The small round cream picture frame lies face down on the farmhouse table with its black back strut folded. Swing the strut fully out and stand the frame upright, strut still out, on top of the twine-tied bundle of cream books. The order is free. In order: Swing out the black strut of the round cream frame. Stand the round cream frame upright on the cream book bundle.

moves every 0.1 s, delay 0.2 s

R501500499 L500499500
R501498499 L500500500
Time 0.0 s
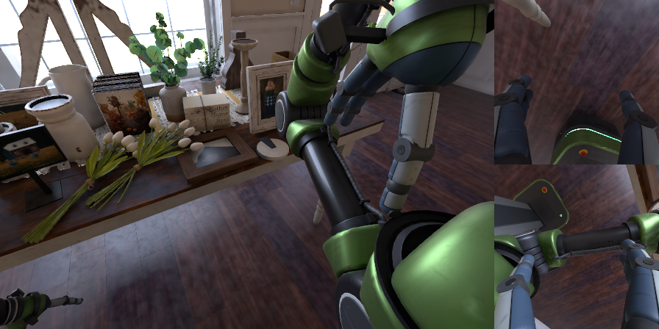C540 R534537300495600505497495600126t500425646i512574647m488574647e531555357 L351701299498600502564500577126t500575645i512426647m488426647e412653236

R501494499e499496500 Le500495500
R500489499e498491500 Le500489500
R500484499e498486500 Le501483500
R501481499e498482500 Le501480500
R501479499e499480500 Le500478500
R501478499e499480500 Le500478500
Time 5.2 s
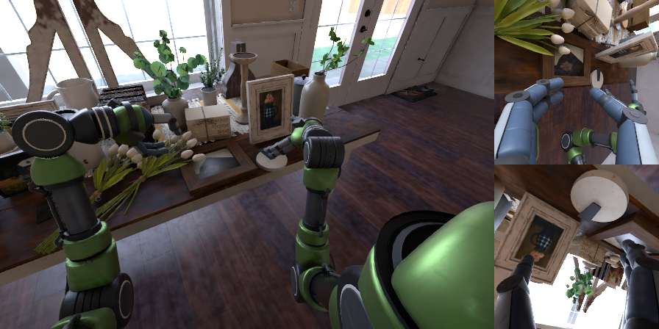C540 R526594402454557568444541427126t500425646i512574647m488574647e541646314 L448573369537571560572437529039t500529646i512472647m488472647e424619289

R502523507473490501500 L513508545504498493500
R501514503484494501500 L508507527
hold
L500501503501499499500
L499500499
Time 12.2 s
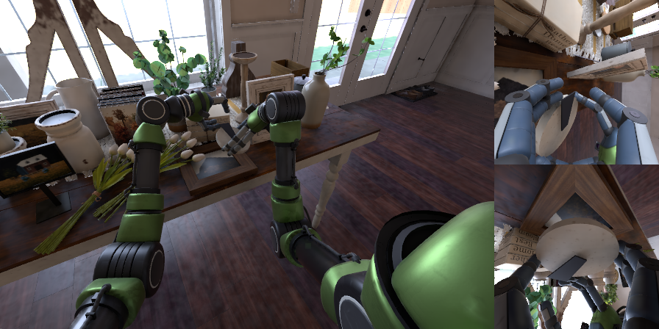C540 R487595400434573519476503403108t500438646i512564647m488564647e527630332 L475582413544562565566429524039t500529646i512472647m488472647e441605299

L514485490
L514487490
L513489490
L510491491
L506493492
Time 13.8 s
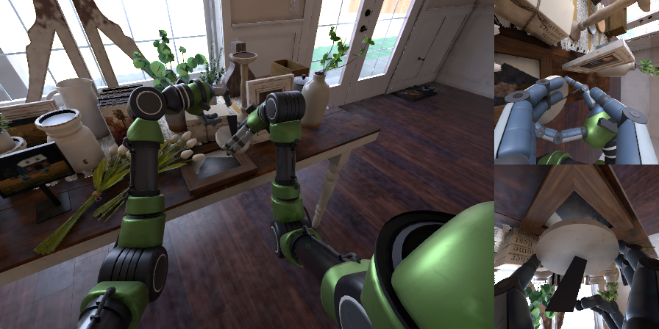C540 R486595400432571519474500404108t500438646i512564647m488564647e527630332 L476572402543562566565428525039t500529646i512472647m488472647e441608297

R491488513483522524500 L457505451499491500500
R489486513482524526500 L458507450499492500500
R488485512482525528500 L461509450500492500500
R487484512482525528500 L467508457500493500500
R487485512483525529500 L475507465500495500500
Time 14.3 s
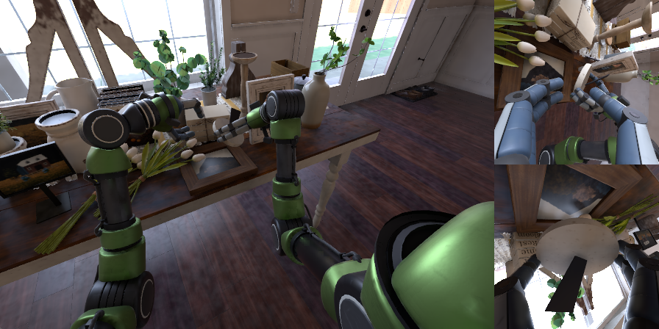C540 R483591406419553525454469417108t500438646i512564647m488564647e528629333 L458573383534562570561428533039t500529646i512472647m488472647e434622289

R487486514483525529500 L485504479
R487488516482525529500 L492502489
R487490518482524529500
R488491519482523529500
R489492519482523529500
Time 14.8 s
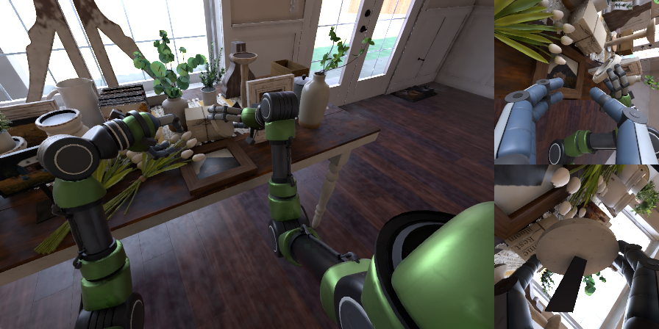C540 R478585413415527546450431448108t500438646i512564647m488564647e526630333 L448576371530562573559428537039t500529646i512472647m488472647e429629282

R489491518482523530500
R489488515483523530500
R489485513484523531500
R488481508485523531500
R489478505485523532500
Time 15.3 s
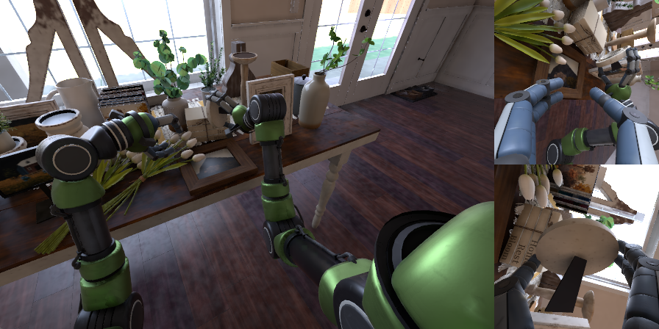C540 R473581421427508568474405484108t500438646i512564647m488563647e522630332 L448576371530562573559428537039t500529646i512472647m488472647e429629282

R489477503486522532500
R491477504487522533500
R491482508487522533500
R491488514487522534500
R491498522487521533500
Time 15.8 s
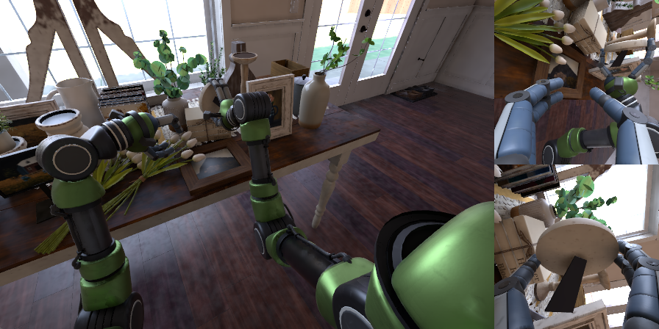C540 R469572425452497588518402506108t500438646i512564647m488563647e516628332 L448576371530562573559428537039t500529646i512472647m488472647e429629282

R491507529487520532500
R492515532488519529500
R493519532489517525500
R494520526491513519500
R496516520494509514500
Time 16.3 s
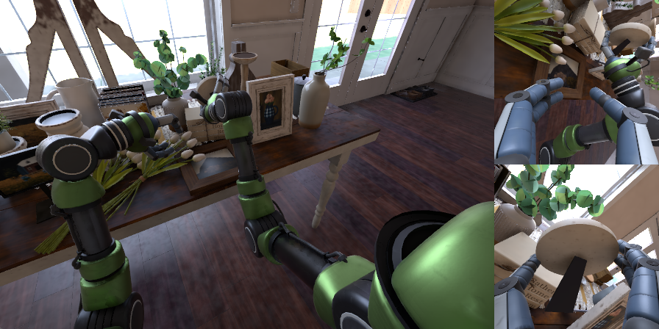C540 R466572435483500598563423511108t500438646i512564647m488563647e510625332 L448576371530562573559428537039t500529646i512472647m488472647e429629282

R498510511496505508500
hold
hold
hold
hold
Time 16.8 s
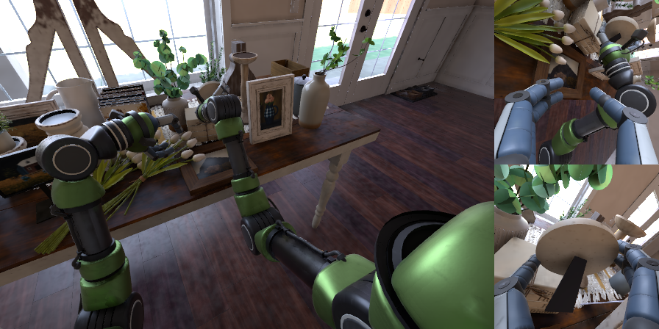C540 R465579443495507600578438508108t500438646i512564647m488563647e508623332 L448576371530562573559428537039t500529646i512472647m488472647e429629282

hold
R498502509500501500500
R496505520499503500500
R494508527
R493510527
R493510524
R494509520
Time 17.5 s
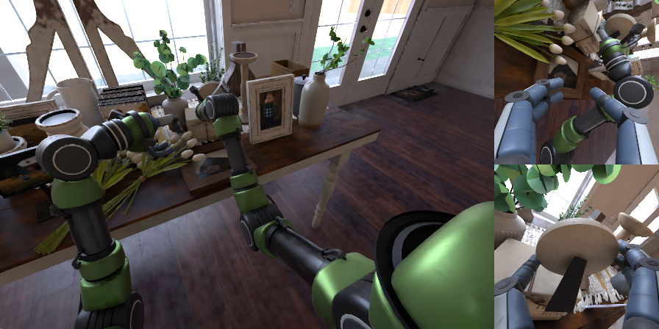C540 R464581449498508600578438507108t500438646i512564647m488563647e507621335 L448576371530562573559428537039t500529646i512472647m488472647e429629282

R496506515
R497504510
R498502506
R499500504
hold
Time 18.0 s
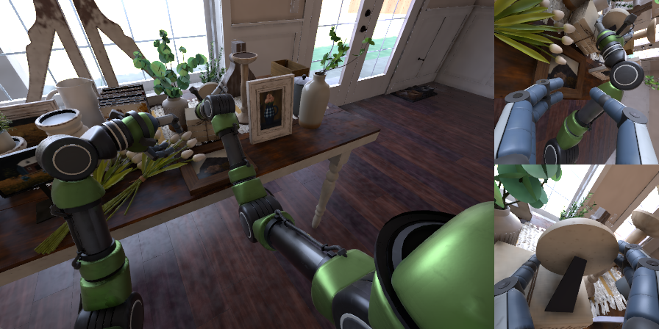C540 R461585457498508600578438507108t500438646i512564647m488563647e507616337 L448576371530562573559428537039t500529646i512472647m488472647e429629282

hold
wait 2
Rt500519501i500484502m500484502
Rt500499500i500500501m500500501
Rt500499500i500501500m500501500
Rt500498500i500503500m500503500
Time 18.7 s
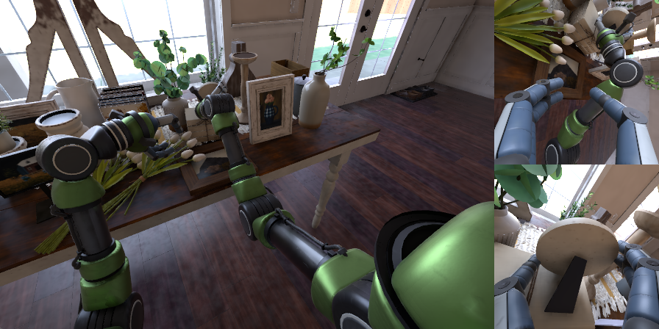C540 R461585459498508600578438507109t500438645i512564647m488564647e507616338 L448576371530562573559428537039t500529646i512472647m488472647e429629282

Rt500497500i500503500m500503500
Rt500492500i500507500m500507500
Ri500505500m500505500
Ri500502500m500502500
R500499499
hold
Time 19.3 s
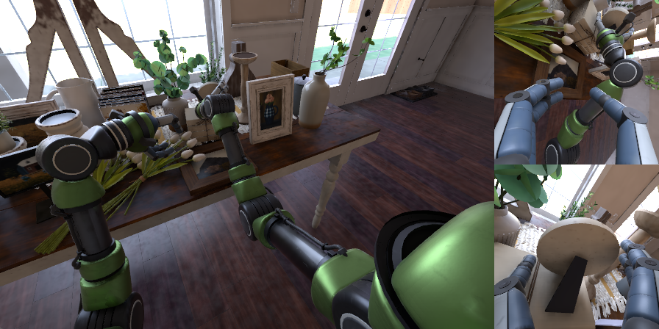C540 R461585459498508600578438507126t500427645i512572647m488572647e507616338 L448576371530562573559428537039t500529646i512472647m488472647e429629282

R501498495
R502497489
R504495480t500498501i500502500m500503500
R507492471
R510489462i500502500
R511487456
R512486452
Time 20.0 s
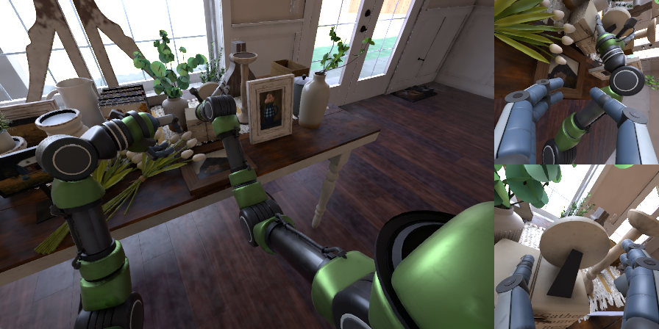C540 R463584452498508600578438507126t500425646i512574647m488574647e507619336 L448576371530562573559428537039t500529646i512472647m488472647e429629282

R512485451
R511485455
R509487462
R507491474
R504494485
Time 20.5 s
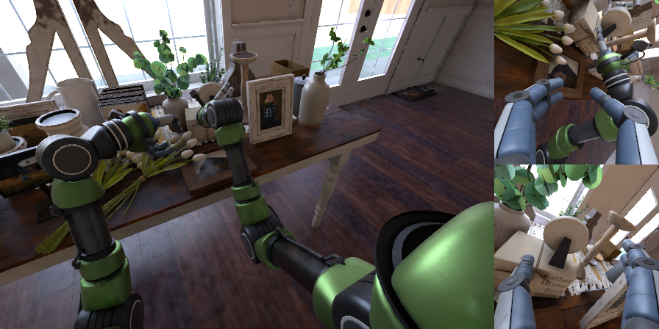C540 R468578434498508600578438507126t500425646i512574647m488575647e508627329 L448576371530562573559428537039t500529646i512472647m488472647e429629282

hold
hold
hold
hold
hold
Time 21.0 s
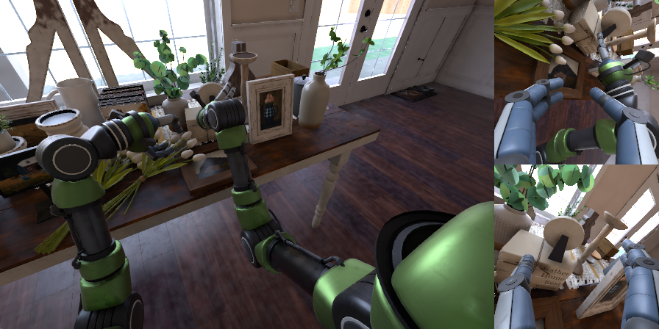C540 R469576429498508600578438507126t500425646i512574647m488575647e508629327 L448576371530562573559428537039t500529646i512472647m488472647e429629282

hold
hold
hold
hold
hold
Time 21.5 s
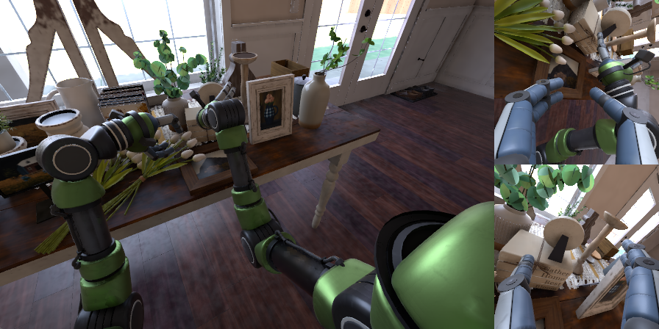C540 R469576429498508600578438507126t500425646i512574647m488575647e508629327 L448576371530562573559428537039t500529646i512472647m488472647e429629282

done
